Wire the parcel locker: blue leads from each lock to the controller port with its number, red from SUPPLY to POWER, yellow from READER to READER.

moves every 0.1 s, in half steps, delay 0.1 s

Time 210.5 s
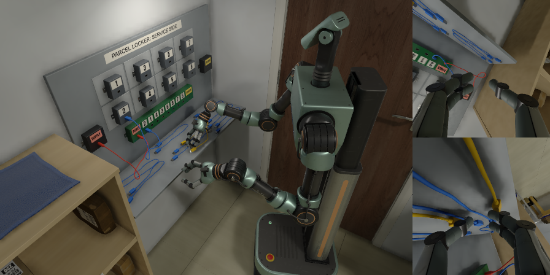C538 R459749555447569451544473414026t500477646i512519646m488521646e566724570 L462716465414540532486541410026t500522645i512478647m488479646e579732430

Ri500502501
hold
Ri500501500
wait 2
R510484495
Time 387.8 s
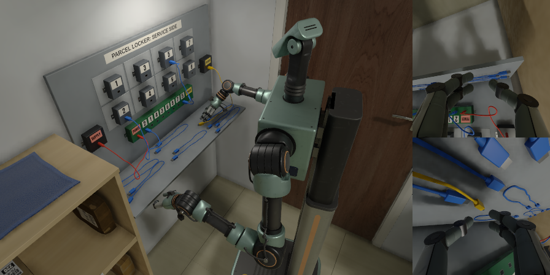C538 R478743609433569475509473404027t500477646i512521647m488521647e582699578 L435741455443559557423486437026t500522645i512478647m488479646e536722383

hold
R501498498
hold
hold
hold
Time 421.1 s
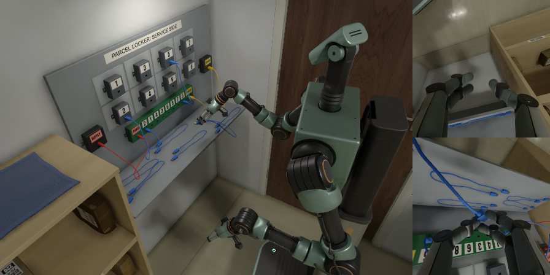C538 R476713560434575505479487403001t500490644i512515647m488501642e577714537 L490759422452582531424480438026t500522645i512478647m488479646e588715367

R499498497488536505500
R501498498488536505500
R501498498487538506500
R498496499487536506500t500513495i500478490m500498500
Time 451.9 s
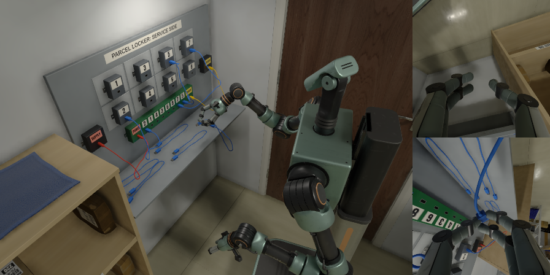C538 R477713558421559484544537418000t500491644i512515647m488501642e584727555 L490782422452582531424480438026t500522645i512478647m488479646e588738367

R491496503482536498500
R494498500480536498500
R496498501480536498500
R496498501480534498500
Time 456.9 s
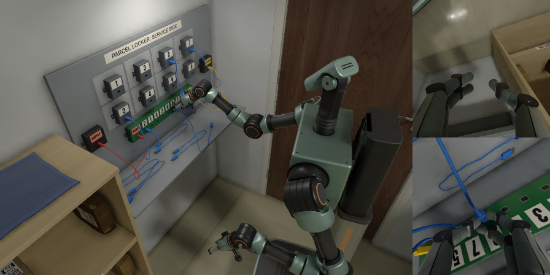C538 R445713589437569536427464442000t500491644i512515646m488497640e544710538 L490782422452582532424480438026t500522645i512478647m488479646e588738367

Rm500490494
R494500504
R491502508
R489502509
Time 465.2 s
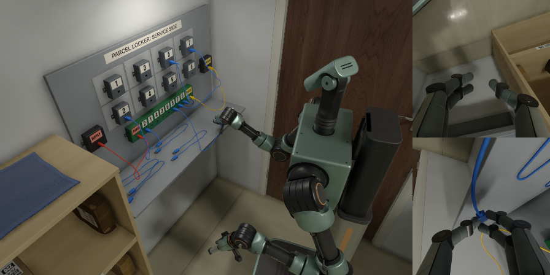C538 R507741593486568572403474505001t500490644i512515646m488501642e580741528 L490782422452582532424480438026t500522645i512478647m488479646e588738367

R558452508482470479500t500523487i500472486m500491495
R544448521485472476500t500525485i500469484m500489494
R536440531487472477500t500528482i500466481m500488492
R533434536488468477500t500523486i500470484m500492495
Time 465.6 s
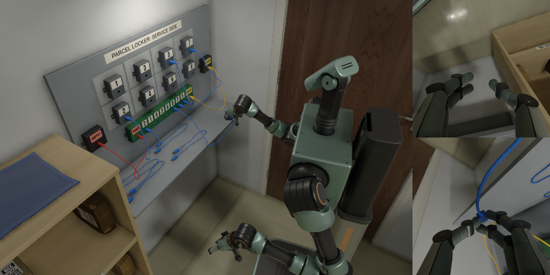C538 R519732594481577561402487486000t500491643i512515647m488497641e595733550 L490782422452582532424480438026t500522645i512478647m488479646e588738367

R531426542490468480500t500521488i500471485m500494496
R528416545489466484500t500516492i500474488m500498499
R522404547486466491500t500510495i500479491m500502501
R512400548485468499500t500509496m500503501
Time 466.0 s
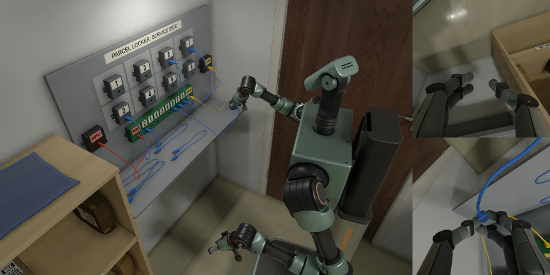C538 R525718602480584551407499464000t500491643i512515647m488497640e604711571 L490782422452582532424480438026t500522645i512478647m488479646e588738367

R497398547484472510500
R483406547486474518500i500480491
R473418544487476527500t500511495
R466430539491478533500t500514493i500478490m500497499
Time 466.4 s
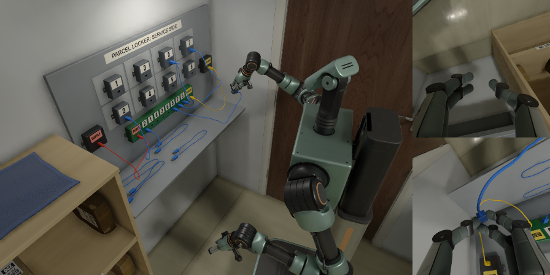C538 R525698612466587536417490446000t500490644i512515647m488500641e610691580 L490782422452582531424480438026t500522645i512478647m488479646e588738367

R462444532495482536500t500513494i500479491m500499500
R455456528496486537500t500516492i500476489m500496498
R452466524496488537500t500512495i500479491m500499500
R445472528498492531500
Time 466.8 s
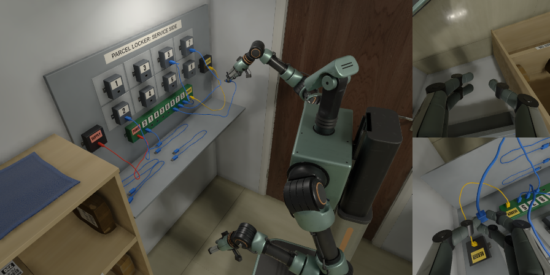C538 R517686620442577525430468437000t500490644i512515647m488499641e612685581 L490782422452582531424480438026t500522645i512478647m488479646e588738367

R440474535501498521500t500512494
R429476538502500513500t500514493i500478490m500499499
R415482523t500518490i500475488m500496497
R402488504t500521488i500472486m500493496
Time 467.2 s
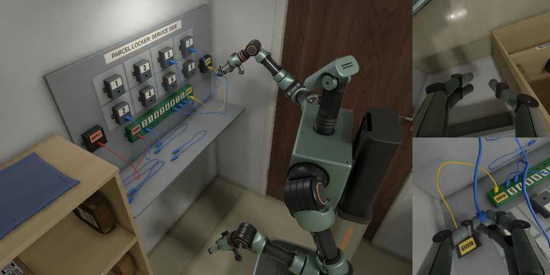C538 R504681627429567523438457434000t500490644i512515647m488499641e597691580 L490782423452582531424480438026t500522645i512478647m488479646e588738367

R407492482501500498500t500524486i500470484m500491495
R425494473t500526484i500467482m500490494
R447496474
R464496482t500520488i500471485m500495497
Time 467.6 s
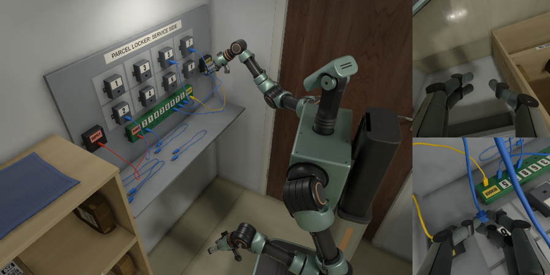C538 R485680626429567522439457434000t500491644i512515647m488496640e573692574 L490782422452582531424480438026t500522645i512478647m488479646e588738367

R476496490t500518490i500478491m500498499
R484496493t500513494i500483494m500503502
R491498495
Rm500501501
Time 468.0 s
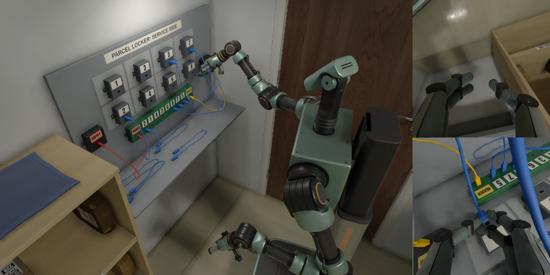C538 R479679624429567522438457434000t500491643i512516647m488498641e566691571 L490782422452582531424480438026t500522645i512478647m488479646e588738367

hold
hold
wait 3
R496496505
R488496511498498499500
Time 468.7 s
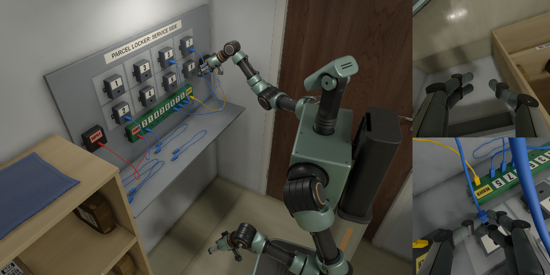C538 R478680624429567522438457434000t500491644i512516648m488499641e566691571 L490782422452582531424480438026t500522645i512478647m488479646e588738367

R483494513
R484494511
R487496508500500500500
R490496505
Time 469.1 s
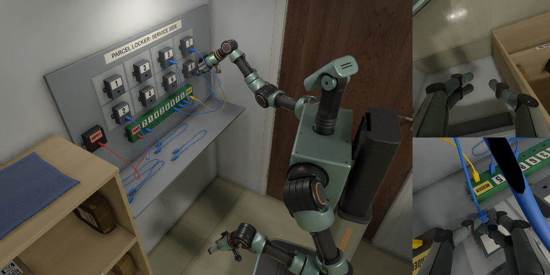C538 R475679627429568521439456434000t500491644i512516648m488499641e562687570 L490782422452582531424480438026t500522645i512478647m488479646e588738367

R492498504
R494498504
R494498504
R492498504t500516491i500478491m500497498
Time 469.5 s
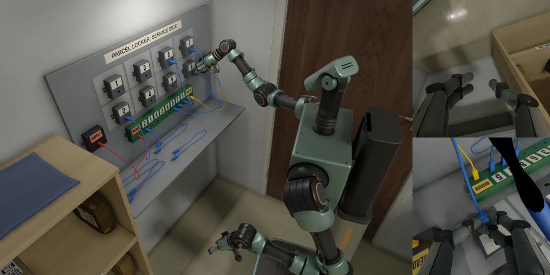C538 R473679628429568521439456434000t500492644i512516648m488499641e560685569 L490782422452582532424480438026t500522645i512478647m488479646e588738367

Rt500519489i500475489m500494497
R495502503t500522487i500473488m500492496
Rt500525485i500470486m500490495
Rt500527482i500467484m500488494
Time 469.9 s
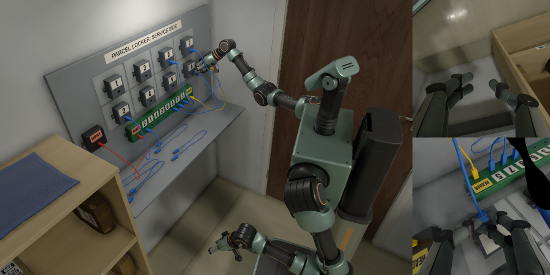C538 R473679628429568520439456434000t500492643i512516648m488497641e560684569 L490782422452582532424480438026t500522645i512478647m488479646e588738367

Rt500528481i500466483m500488493
hold
Ri500465482
hold
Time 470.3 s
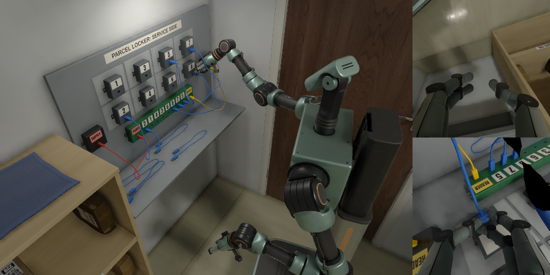C538 R473679628429568520439456434000t500493643i512516648m488496640e559684569 L490782422452582532424480438026t500522645i512478647m488479646e588738367

hold
hold
R492500504
R487502506
R485504508
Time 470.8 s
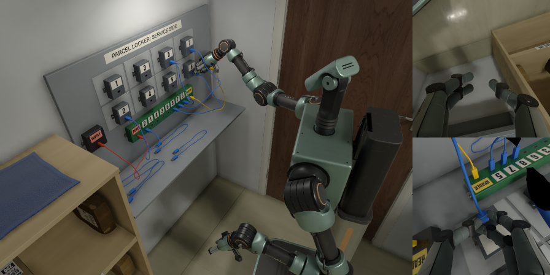C538 R472679628429568520439456434000t500493643i512516648m488496640e559684569 L490782422452582532424480438026t500522645i512478647m488479646e588738367

R485504508
R482506509
R479508512
R477508512
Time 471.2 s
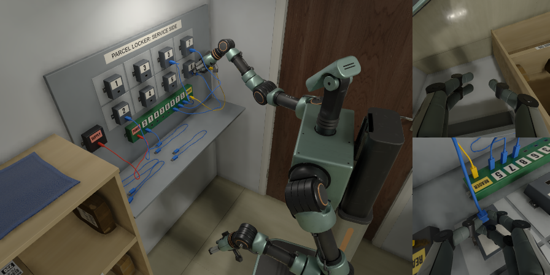C538 R471679629430568520439456434000t500494642i512516648m488496640e558682568 L491782422452582532424480438026t500522645i512478647m488479646e588738367

R477510512
hold
hold
hold
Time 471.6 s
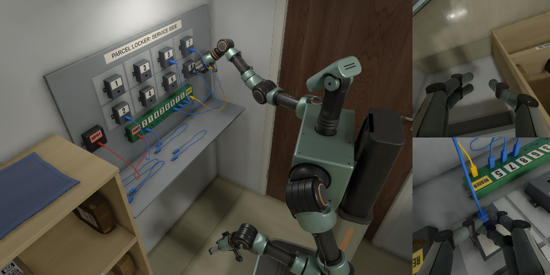C538 R470679629429568520439456434000t500494642i512516648m488496640e557681568 L491782422452582532424480438026t500522645i512478647m488479646e588738367

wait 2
R492502506t500521487i500473488m500492495 L480482504501494496500
R501498503500500500500t500508496i500490497m500497498 L463462503503486490500
R502498501t500499500i500501500m500501500 L449444502504478489500
Rt500498500i500502500m500502500 L449436496503470490500
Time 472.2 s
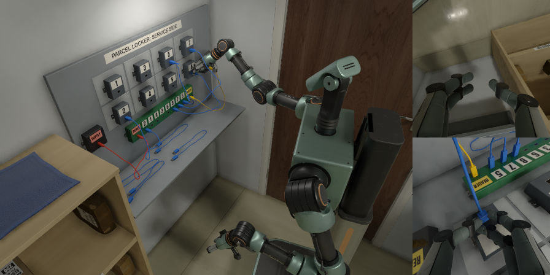C538 R471679629429568520439456434000t500493642i512517648m488496640e557681568 L487778422453583530427483434026t500522645i512478647m488479646e584740367

R503498499t500497500i500503500m500503500 L456440494502466494500
R505498497t500497500i500503500m500504501 L464448495503464497500
R508494494t500491501i500506498m500517504 L470456495506464500500
R515490494t500490502i500504498m500519505 L477464494506466502500
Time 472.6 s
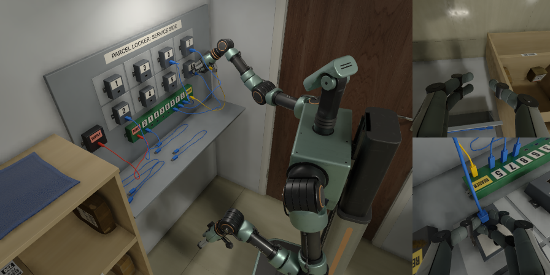C538 R471679629430568520439456434003t500490643i512520648m488498640e558682569 L477766422451585521443488419026t500522645i512478647m488479646e571745373

R536486499500502500500t500491502i500501499m500518505 L480472496505466504500
R561484507499502502500t500494502i500499500m500511503 L484480497505466504500
R590486515497504501500i500498500m500507502 L490486497504472506500
R607488514498504499500t500498501 L497490497503480505500
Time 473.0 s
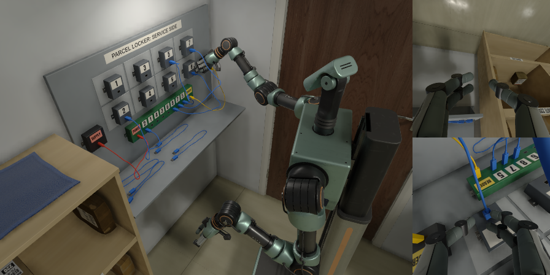C538 R477677630429568521439456434024t500480645i512523647m488518645e563685571 L473761421446583512464491407026t500522645i512478647m488479646e570747385

R616496504499506496500
R614506493501508490500t500499500
R611520482500510481500
R609530476502510475500
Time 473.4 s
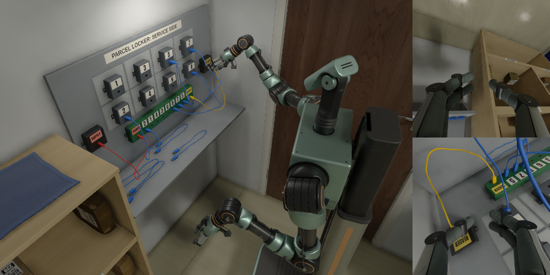C538 R500677631432570524434458438027t500478646i512522647m488521646e584689578 L472759421443582508473491404026t500522645i512478647m488479646e572747390

R599542467502510469500
R589552460501510465500
R577562449500508460500
R568570440500506460500
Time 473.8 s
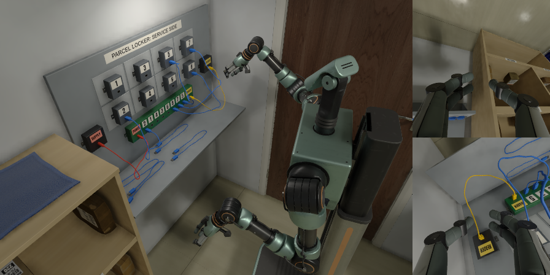C538 R521686626450581530423473443027t500478645i512522647m488521646e606687581 L472759421443582508473491404026t500522645i512478647m488479646e572747390

R555576436500502462500
R548582431500498462500
R543580432498496466500
R542582430498494468500
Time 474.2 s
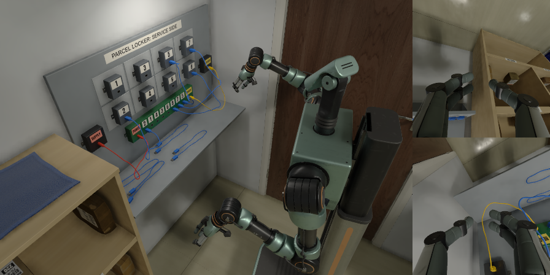C538 R533702613475592531417496444027t500477645i512522647m488521646e618683581 L472759421443582508473491404026t500522645i512478647m488479646e572747390

R543582428497494470500
R541580427497492472500
R541578427498492474500
R543582426499492479500
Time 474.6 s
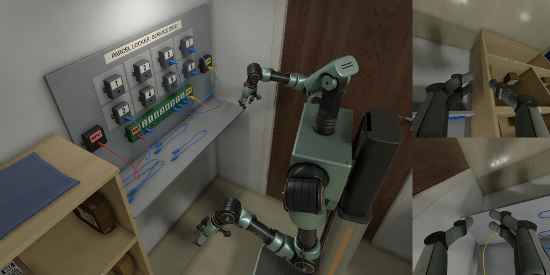C538 R542719599494595529421513441027t500477645i512522647m488521646e622683580 L472759421443582508473491404026t500522645i512478647m488479646e572747390

R543580426499492483500
R544578424496490486500
R542576421492492487500
R546574423489492488500
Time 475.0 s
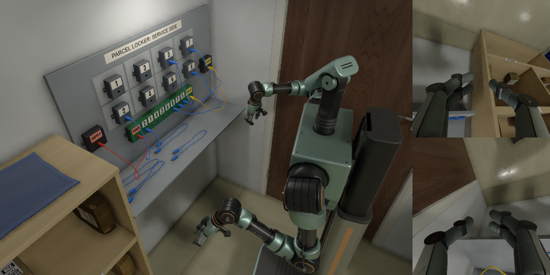C538 R550736584505596528427523436027t500477645i512522647m488521646e626685578 L472759421443582508473491404026t500522645i512478647m488479646e572747390

R548572423485494489500
R552568424485494489500
R553566422483494488500
R555566421481494487500
